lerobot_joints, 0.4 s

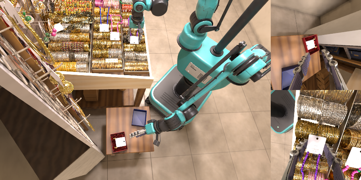R joints 47 11 141 0 90 -90, 286 -450 814, -1 0 -100, 69 -72 0, 54. L joints -13 61 152 19 54 60, 711 -52 662, 52 -39 -76, 61 -46 64, 40. Torso joints 31. Camera 896 -23 1617, -38 -21 -90, -65 75 10
{"right_j1.pos": 46.8, "right_j2.pos": 10.9, "right_j3.pos": 141.1, "right_j4.pos": -0.1, "right_j5.pos": 90.1, "right_j6.pos": -90.5, "right_grip.pos": 47, "left_j1.pos": -13.4, "left_j2.pos": 61.3, "left_j3.pos": 152.2, "left_j4.pos": 18.6, "left_j5.pos": 53.6, "left_j6.pos": 60.4, "left_grip.pos": 35, "t1.pos": 31.3}

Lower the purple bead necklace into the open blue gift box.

{"right_j1.pos": 47.5, "right_j2.pos": 7.9, "right_j3.pos": 137.3, "right_j4.pos": 0.8, "right_j5.pos": 89.7, "right_j6.pos": -91.1, "right_grip.pos": 38, "left_j1.pos": -10.8, "left_j2.pos": 60.8, "left_j3.pos": 153.0, "left_j4.pos": 20.4, "left_j5.pos": 54.4, "left_j6.pos": 57.3, "left_grip.pos": 35, "t1.pos": 31.3}
